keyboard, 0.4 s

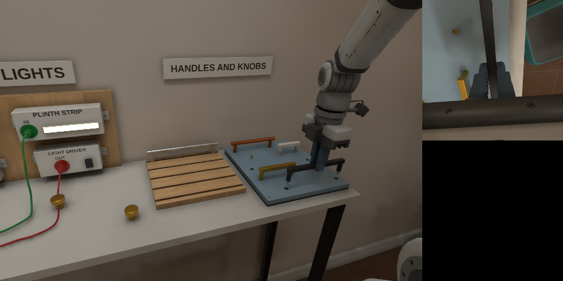R 281 336 571, 0 100 0, 33 1 -94, 11. Camera 412, 1 43 90, 100 -3 0

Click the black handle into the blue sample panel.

> a1 f9 s1 x11
